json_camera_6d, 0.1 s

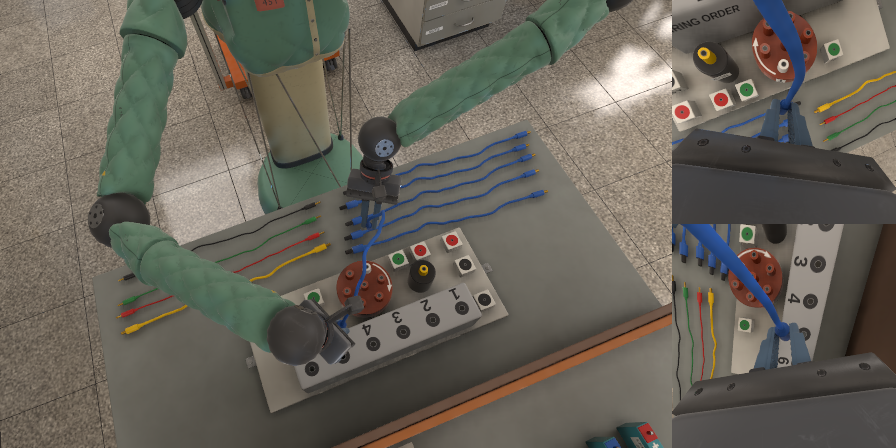R 5 203 875, 32 17 93, 68 65 -34, 17. L 77 -4 1027, -5 80 60, -97 -17 14, 13. Base. Camera 1952, -6 -43 -90
{"right": {"position": [0.005, 0.203, 0.875], "rotation": [0.665, -0.741, -0.095, 0.676, 0.651, -0.345], "gripper": 0.017}, "left": {"position": [0.077, -0.004, 1.027], "rotation": [-0.219, 0.573, -0.790, -0.974, -0.174, 0.144], "gripper": 0.013}, "base": [0.000, 0.000, 0.000]}

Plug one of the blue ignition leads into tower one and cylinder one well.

{"right": {"position": [0.060, 0.190, 0.874], "rotation": [0.628, -0.762, -0.158, 0.689, 0.639, -0.342], "gripper": 0.000}, "left": {"position": [0.075, 0.002, 1.020], "rotation": [-0.142, 0.541, -0.829, -0.990, -0.097, 0.105], "gripper": 0.000}, "base": [0.000, 0.000, 0.000]}
